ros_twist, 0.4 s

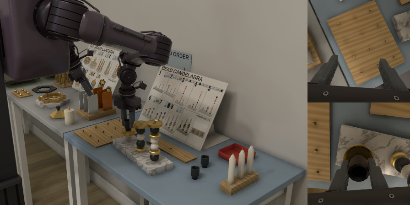R 427 8 106, 0 0 -100, 19 -98 0, 31. L 393 247 198, 38 -23 -90, -51 -86 0, 70. Base. Camera -393 -1138 709, 60 72 -34, 77 -64 0

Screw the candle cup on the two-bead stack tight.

right_twist: {linear: {x: 0.001, y: 0.000, z: 0.000}, angular: {x: 0.00, y: 0.00, z: -0.06}}
right_gripper: {position: 0.042}
left_twist: {linear: {x: 0.000, y: 0.000, z: 0.000}, angular: {x: 0.00, y: 0.00, z: 0.00}}
left_gripper: {position: 0.070}
cmd_vel: {linear: {x: 0.000, y: 0.000}, angular: {z: 0.000}}
